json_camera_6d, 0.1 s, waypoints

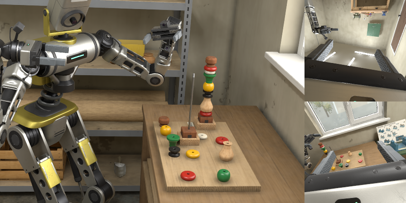R -275 -141 1472, 99 8 11, 7 41 -91, 110. L 30 -236 1822, -28 41 -87, 95 -5 -32, 110. Base. Camera 921, 5 -93 -37
{"right": {"position": [-0.275, -0.141, 1.472], "rotation": [0.123, -0.908, -0.400, 0.069, 0.410, -0.909], "gripper": 0.110}, "left": {"position": [0.030, -0.236, 1.822], "rotation": [0.174, 0.910, 0.375, 0.945, -0.047, -0.323], "gripper": 0.110}, "base": [0.000, 0.000, 0.000]}

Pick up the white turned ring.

{"right": {"position": [-0.275, -0.141, 1.472], "rotation": [0.123, -0.908, -0.400, 0.069, 0.410, -0.909], "gripper": 0.110}, "left": {"position": [0.030, -0.236, 1.822], "rotation": [0.174, 0.911, 0.375, 0.945, -0.047, -0.323], "gripper": 0.110}, "base": [0.089, 0.000, 0.000]}
